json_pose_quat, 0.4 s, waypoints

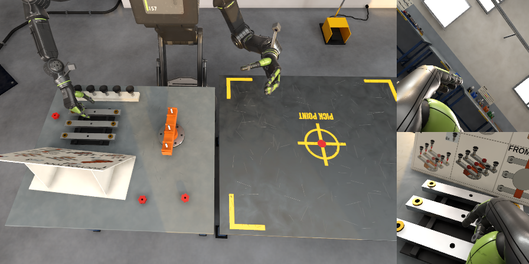R 425 -361 58, 0 50 -86, 100 0 0, 45, tips 15 5 124, 15 86 125, 6 44 74, -10 40 66, -21 39 59. L 455 354 342, 61 -78 13, -76 -62 -17, 96, tips 15 12 123, 21 -106 124, 4 -106 125, -13 -107 122, -28 -104 102. Base. Camera 989 200 965, -45 -4 -89, -5 100 -3
{"right": {"position": [0.425, -0.361, 0.058], "rotation": [0.185, -0.683, -0.683, -0.183], "gripper": 0.045, "thumb": [0.015, 0.005, 0.124], "index": [0.015, 0.086, 0.125], "middle": [0.006, 0.044, 0.074], "ring": [-0.010, 0.040, 0.066], "little": [-0.021, 0.039, 0.059]}, "left": {"position": [0.455, 0.354, 0.342], "rotation": [0.268, 0.566, -0.341, 0.701], "gripper": 0.096, "thumb": [0.015, 0.012, 0.123], "index": [0.021, -0.106, 0.124], "middle": [0.004, -0.106, 0.125], "ring": [-0.013, -0.107, 0.122], "little": [-0.028, -0.104, 0.102]}, "base": [0.000, 0.000, 0.000]}

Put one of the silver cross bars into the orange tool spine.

{"right": {"position": [0.426, -0.349, 0.037], "rotation": [0.182, -0.686, -0.680, -0.184], "gripper": 0.025, "thumb": [0.015, 0.014, 0.125], "index": [0.015, 0.077, 0.125], "middle": [0.007, 0.044, 0.074], "ring": [-0.010, 0.041, 0.066], "little": [-0.021, 0.038, 0.059]}, "left": {"position": [0.456, 0.355, 0.341], "rotation": [0.269, 0.566, -0.341, 0.701]}}
